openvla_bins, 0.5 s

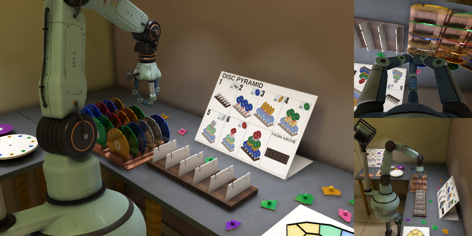R -102 -54 1381, 0 93 37, -37 -35 86, 6, tips 0 -15 144, 8 4 143, -8 4 143. Base. Camera 687, 1 -92 -38

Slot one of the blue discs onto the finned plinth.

113 132 133 127 198 157 34 128 128 128 128 128 128 128 129 128 128 128 128
